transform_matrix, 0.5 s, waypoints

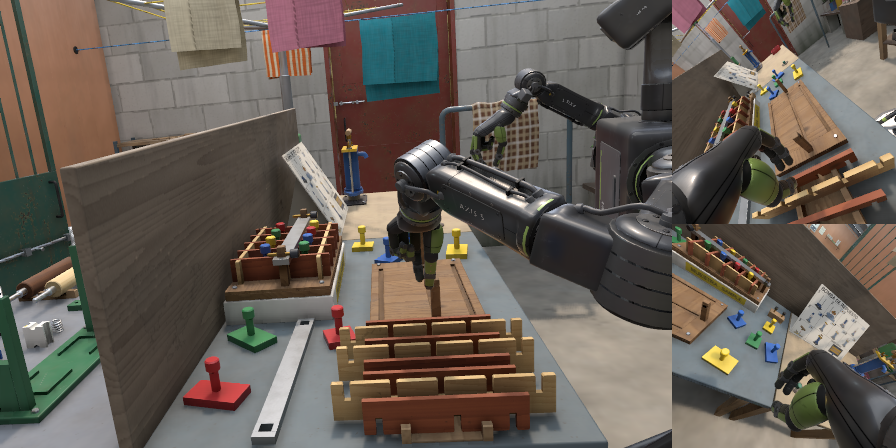R 300 -451 214, 0 0 -100, 100 0 0, 15, tips 15 32 124, 24 62 126, 6 62 126, -10 40 66, -22 39 59. L 403 220 136, 2 -6 -100, -29 95 -6, 15, tips 15 -31 125, 23 -61 125, 6 -62 125, -10 -40 66, -21 -39 59. Base. Camera 304 1047 436, 27 -93 -24, -96 -26 -9
right matrix: 0.000 1.000 -0.001 0.300 1.000 0.000 0.002 -0.451 0.002 -0.001 -1.000 0.214; gripper: 0.015; thumb: 0.015 0.032 0.124; index: 0.024 0.062 0.126; middle: 0.006 0.062 0.126; ring: -0.010 0.040 0.066; little: -0.022 0.039 0.059
left matrix: -0.957 -0.291 0.017 0.403 -0.292 0.954 -0.063 0.220 0.002 -0.065 -0.998 0.136; gripper: 0.015; thumb: 0.015 -0.031 0.125; index: 0.023 -0.061 0.125; middle: 0.006 -0.062 0.125; ring: -0.010 -0.040 0.066; little: -0.021 -0.039 0.059
base: 0.000 0.000 0.000

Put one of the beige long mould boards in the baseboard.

right matrix: 0.001 1.000 -0.002 0.301 1.000 -0.001 0.002 -0.451 0.002 -0.002 -1.000 0.214; ring: -0.010 0.041 0.066; little: -0.021 0.039 0.060
left matrix: -0.983 -0.181 0.012 0.395 -0.182 0.981 -0.070 0.233 0.000 -0.071 -0.997 0.084; thumb: 0.015 -0.032 0.125; middle: 0.006 -0.062 0.126
